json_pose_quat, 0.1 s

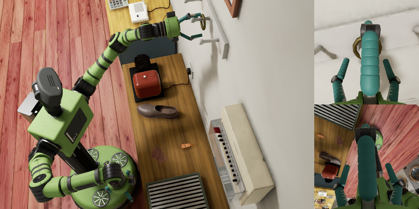R 507 -213 1248, 0 0 -100, 0 -100 0, 102. L 605 481 1598, 87 49 5, 46 -84 30, 96. Camera 851 -426 2498, -25 45 -86, 92 37 -8
{"right": {"position": [0.507, -0.213, 1.248], "rotation": [0.000, -1.000, 0.000, 0.000], "gripper": 0.102}, "left": {"position": [0.605, 0.481, 1.598], "rotation": [0.077, -0.633, -0.273, -0.720], "gripper": 0.096}}

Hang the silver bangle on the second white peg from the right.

{"left": {"position": [0.592, 0.473, 1.598], "gripper": 0.102}}
